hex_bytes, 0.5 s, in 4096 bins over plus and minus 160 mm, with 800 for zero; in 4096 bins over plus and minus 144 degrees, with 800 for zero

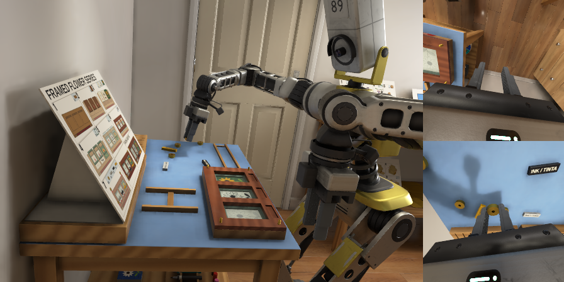R -55 332 1140, -24 96 -11, 40 0 -91, 23. L 212 282 487, 0 100 0, 11 0 -99, 36. Base. Camera 403, 3 28 96, 99 -10 0

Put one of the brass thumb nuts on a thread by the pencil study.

7ECD9C7677D7806766DE6800800800800800800AD1800800800
